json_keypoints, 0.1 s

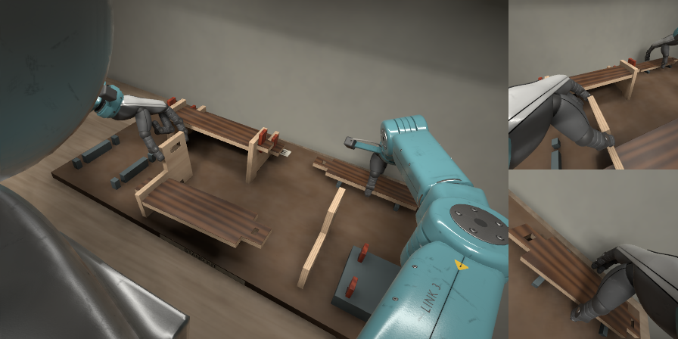R 725 -228 48, 0 0 -100, 100 0 0, 84, tips 15 -2 125, 21 97 126, 4 97 125. L 487 185 122, 0 -61 -80, -100 0 0, 46, tips 16 -4 125, 16 -84 125, 7 -45 62. Camera 67 -211 547, 69 32 -65, 48 -87 8
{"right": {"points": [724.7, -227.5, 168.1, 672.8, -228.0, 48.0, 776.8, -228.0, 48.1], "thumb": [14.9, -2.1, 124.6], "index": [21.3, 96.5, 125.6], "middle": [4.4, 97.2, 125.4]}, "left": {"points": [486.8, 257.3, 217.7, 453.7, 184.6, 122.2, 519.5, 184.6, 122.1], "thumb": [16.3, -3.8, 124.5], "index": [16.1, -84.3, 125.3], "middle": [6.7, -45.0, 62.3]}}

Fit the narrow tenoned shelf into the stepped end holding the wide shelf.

{"right": {"points": [725.1, -226.5, 160.0, 672.5, -227.1, 40.0, 778.1, -227.0, 40.1], "thumb": [14.6, -3.4, 124.3], "index": [21.3, 97.4, 125.4], "middle": [4.4, 96.8, 125.4]}, "left": {"points": [487.1, 257.8, 211.3, 460.9, 185.8, 115.5, 511.8, 185.8, 115.0], "thumb": [13.7, -33.8, 121.5], "index": [18.0, -56.1, 120.3], "middle": [6.7, -45.0, 62.2]}}
